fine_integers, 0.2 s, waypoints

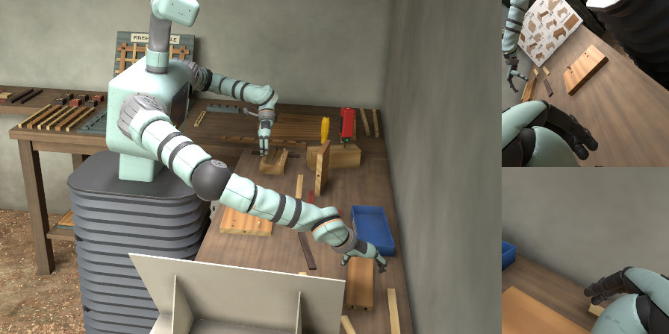R 661 -311 66, 2 42 -91, 100 -4 0, 81, tips 13 -7 104, 18 87 105, 3 87 105. L 324 309 94, 1 -3 -100, -17 98 -3, 18, tips 13 -24 104, 18 -54 105, 3 -55 105. Base. Camera 549 -1581 893, -13 90 -41, 99 15 2
66135,-31137,6605,-20245,-19430,-4535,8060,1261,-740,10417,1774,8675,10506,341,8652,10538,32419,30933,9436,-2707,31202,-527,1766,1263,-2407,10439,1772,-5399,10541,321,-5467,10509,0,0,0

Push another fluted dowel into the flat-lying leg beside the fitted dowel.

66138,-31142,6587,-20244,-19423,-4537,8060,1274,-754,10414,1769,8689,10514,341,8584,10482,32163,34006,9386,-2707,31215,-339,1777,1264,-2378,10507,1767,-5443,10554,327,-5480,10524,2,-5,-2
